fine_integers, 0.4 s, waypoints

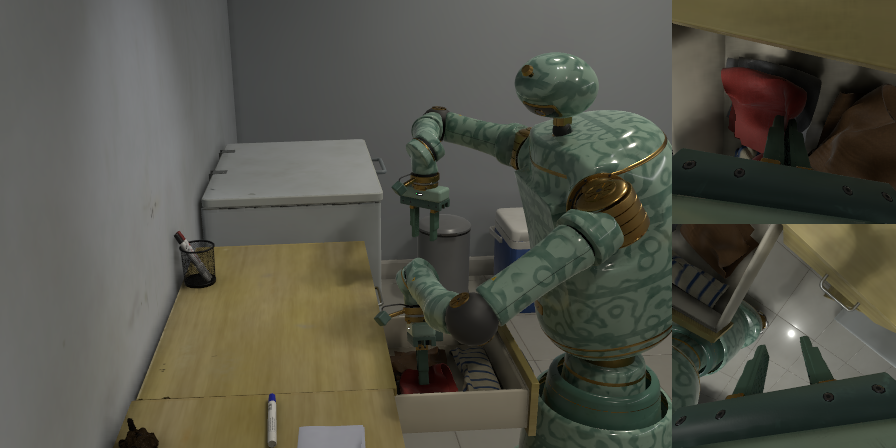R 388 -206 873, 0 -1 -100, 76 -65 0, 40. L 434 115 665, -2 37 -93, 0 -93 -37, 3. Base. Camera 632 1461 1482, -2 -94 -33, -100 3 -3
38832,-20557,87318,28474,13201,-91,4018,43364,11534,66539,-27622,-42,220,320,0,0,0

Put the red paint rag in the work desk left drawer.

38841,-20562,87306,28477,13201,-94,4018,43371,11441,66392,-27880,-32,207,1820,-23,7,2
